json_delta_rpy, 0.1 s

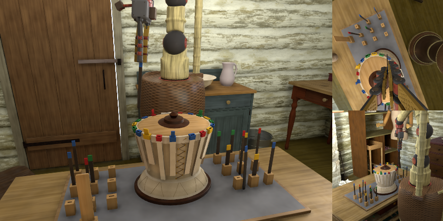R 378 -340 477, 4 -10 -99, -82 56 -9, 2. Base. Camera 1140 -643 551, -84 44 -32, 47 88 0

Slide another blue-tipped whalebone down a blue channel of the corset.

{"arm": {"position": {"x": 7.3, "y": 21.6, "z": 0.6}, "rotation": {"roll": -0.2, "pitch": -0.8, "yaw": -1.9}, "grip": 0.00}}
